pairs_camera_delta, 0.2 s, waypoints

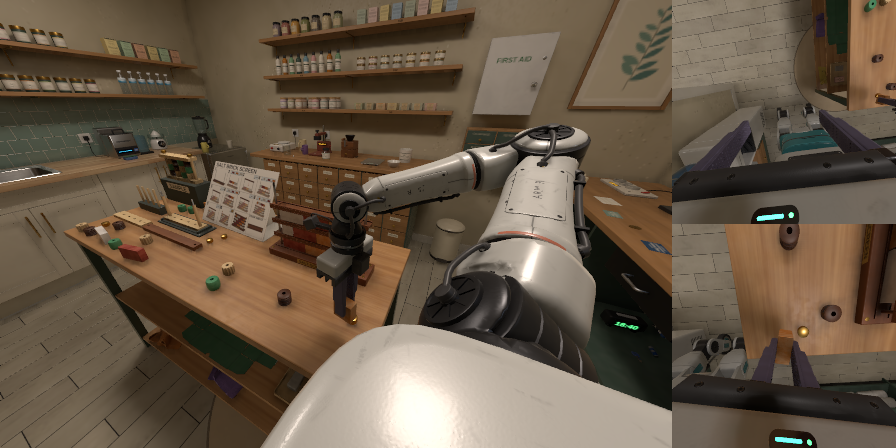R 21 188 516, 0 88 48, 63 -37 68, 24. L -299 45 -13, 0 88 48, 46 -43 78, 128. Base. Head -63 29. Camera 525, 0 -88 -48

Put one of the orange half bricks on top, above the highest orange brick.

R: position x=+0 y=-41 z=+12 rotation rx=-0.1 ry=+0.6 rz=+0.3 grip=-24 | L: position x=+0 y=+0 z=+0 | base forward=+0 left=+0 turn_left=+0.0 | head pan=+0.3 tilt=+0.1
